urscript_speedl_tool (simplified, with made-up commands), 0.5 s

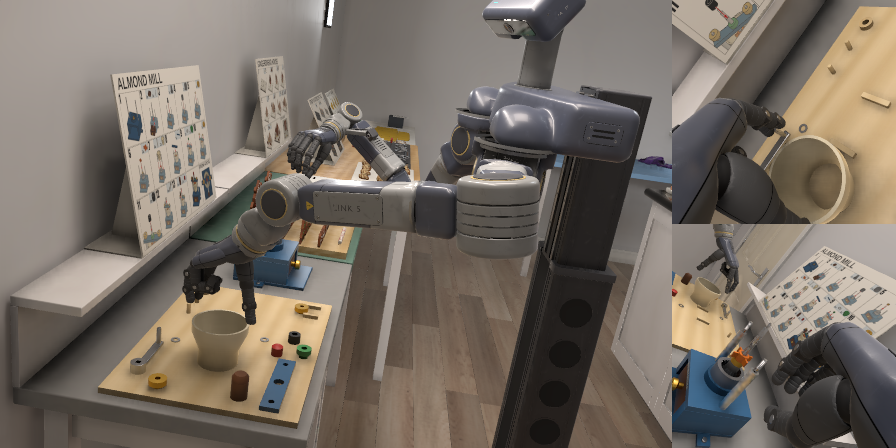R -30 333 1505, -27 85 -45, -39 -53 -75, 20, tips 15 30 124, 21 64 125, 4 64 125, -12 65 122, -28 67 109. L -128 438 919, 0 100 0, 85 0 -53, 96, tips 15 12 123, 24 -106 124, 6 -106 125, -10 -40 66, -21 -39 60. Base. Camera 549, 4 29 96, 99 -13 0

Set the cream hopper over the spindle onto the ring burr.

right: speedl(in_tool([0.000, 0.000, 0.000, 0.00, 0.00, 0.00]), a=5)
right: rq_move(203)
right: set_thumb([0.000, 0.000, 0.000])
right: set_index([0.000, 0.000, 0.000])
right: set_middle([0.000, 0.000, 0.000])
right: set_ring([0.000, 0.000, 0.000])
right: set_little([0.000, 0.000, 0.000])
left: speedl(in_tool([-0.001, 0.000, 0.054, 0.00, 0.00, -0.01]), a=5)
left: rq_move(0)
left: set_thumb([0.000, 0.000, 0.000])
left: set_index([0.000, 0.000, 0.000])
left: set_middle([0.000, 0.000, 0.000])
left: set_ring([0.000, 0.000, 0.000])
left: set_little([0.000, 0.000, 0.000])
set_base([0.000, 0.000, 0.000])
